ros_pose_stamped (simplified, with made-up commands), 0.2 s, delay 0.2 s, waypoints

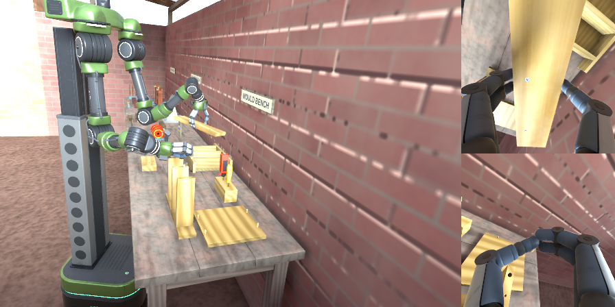R 546 -372 356, 97 22 -10, 23 -72 66, 0, tips 0 -7 129, 12 5 129, -12 8 131. L 489 179 350, -3 2 -100, 70 72 -1, 68, tips 0 43 145, 12 -43 146, -12 -43 146. Base. Camera 720 -1508 745, -2 95 -31, 100 5 8
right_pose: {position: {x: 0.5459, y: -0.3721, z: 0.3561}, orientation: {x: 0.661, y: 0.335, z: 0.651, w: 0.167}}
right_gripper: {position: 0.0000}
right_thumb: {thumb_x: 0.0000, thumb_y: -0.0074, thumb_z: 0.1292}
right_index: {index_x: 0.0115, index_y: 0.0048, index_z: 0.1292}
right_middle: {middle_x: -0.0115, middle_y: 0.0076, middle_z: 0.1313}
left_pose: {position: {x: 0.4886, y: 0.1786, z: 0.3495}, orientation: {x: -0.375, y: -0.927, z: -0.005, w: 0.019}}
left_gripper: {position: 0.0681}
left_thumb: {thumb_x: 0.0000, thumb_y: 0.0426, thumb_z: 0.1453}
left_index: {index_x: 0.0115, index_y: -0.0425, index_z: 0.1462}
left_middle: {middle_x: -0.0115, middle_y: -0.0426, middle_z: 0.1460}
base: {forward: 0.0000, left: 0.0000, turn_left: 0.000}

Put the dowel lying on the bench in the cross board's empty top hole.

right_pose: {position: {x: 0.5464, y: -0.3715, z: 0.3561}, orientation: {x: 0.660, y: 0.337, z: 0.650, w: 0.167}}
right_thumb: {thumb_x: 0.0000, thumb_y: -0.0052, thumb_z: 0.1280}
right_index: {index_x: 0.0115, index_y: 0.0045, index_z: 0.1291}
right_middle: {middle_x: -0.0115, middle_y: 0.0024, middle_z: 0.1278}
left_pose: {position: {x: 0.4891, y: 0.1791, z: 0.3504}, orientation: {x: -0.375, y: -0.927, z: -0.004, w: 0.019}}
left_gripper: {position: 0.0531}
left_thumb: {thumb_x: 0.0000, thumb_y: 0.0068, thumb_z: 0.1370}
left_index: {index_x: 0.0115, index_y: -0.0113, index_z: 0.1385}
left_middle: {middle_x: -0.0115, middle_y: -0.0113, middle_z: 0.1402}
base: {forward: 0.0001, left: 0.0003, turn_left: 0.000}
